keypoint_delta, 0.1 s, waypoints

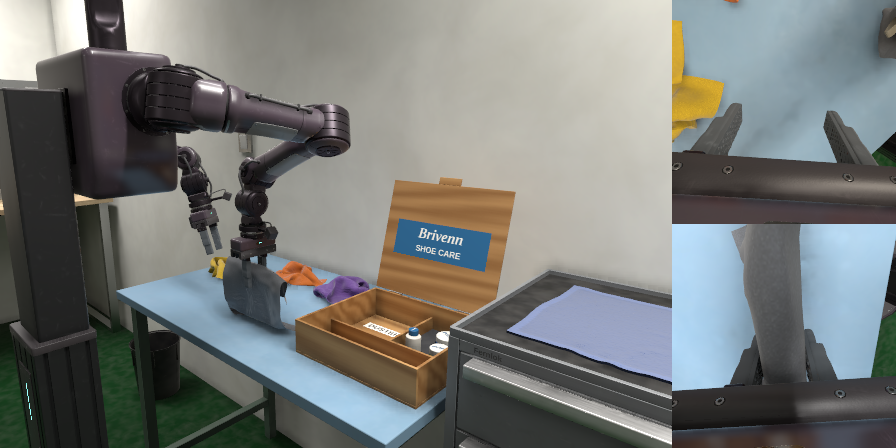R -213 406 1187, 0 100 0, -69 0 -72, 34. L -381 383 1436, 26 96 -11, -5 -10 -99, 81. Base. Camera 523, 0 21 98, 100 0 0

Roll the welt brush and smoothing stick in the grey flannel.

R501500500491501493505500507 L494505498504496498516496488 B501500500
